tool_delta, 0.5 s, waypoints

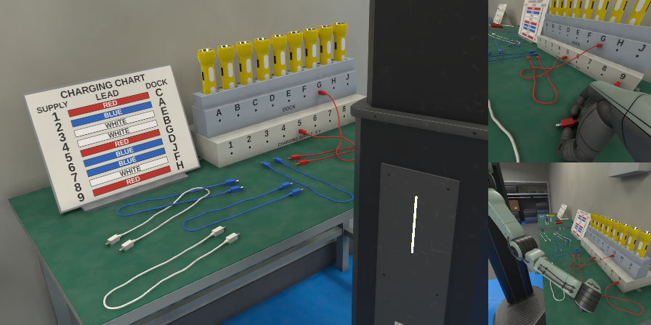R 462 601 1477, -19 91 -38, -89 0 46, 17, tips 23 31 128, 23 82 130, 8 52 90, -14 49 79. Base. Camera 599, -3 40 92, 100 7 0

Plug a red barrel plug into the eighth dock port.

R500500500500500501492t500505500i501493500m500500500r500500500
